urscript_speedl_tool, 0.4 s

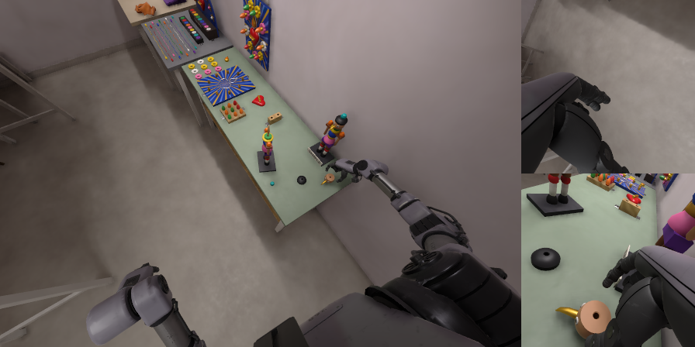R 392 859 378, -18 98 -11, -50 1 86, 43, tips 15 7 124, 24 85 126, 5 44 74, -11 40 66, -27 38 59. L -345 661 -111, -8 90 -43, 42 -36 -83, 96, tips 15 12 123, 26 -105 124, 5 -106 125, -16 -106 122, -40 -102 103. Base. Head -28 66. Camera 935, 0 91 41, 100 0 0

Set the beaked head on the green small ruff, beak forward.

speedl(in_tool([-0.019, 0.003, 0.063, 0.00, 0.00, 0.00]), a=5) # right
rq_move(140) # right
set_thumb([0.000, 0.000, 0.000]) # right
set_index([0.000, 0.000, 0.000]) # right
set_middle([0.000, 0.000, 0.000]) # right
set_ring([0.000, 0.000, 0.000]) # right
set_little([0.000, 0.000, 0.000]) # right
speedl(in_tool([0.000, 0.000, 0.000, 0.00, 0.00, 0.00]), a=5) # left
rq_move(0) # left
set_thumb([0.000, 0.000, 0.000]) # left
set_index([0.000, 0.000, 0.000]) # left
set_middle([0.000, 0.000, 0.000]) # left
set_ring([0.000, 0.000, 0.000]) # left
set_little([0.000, 0.000, 0.000]) # left
set_base([0.000, 0.000, 0.000])
set_head([0.00, 0.00])
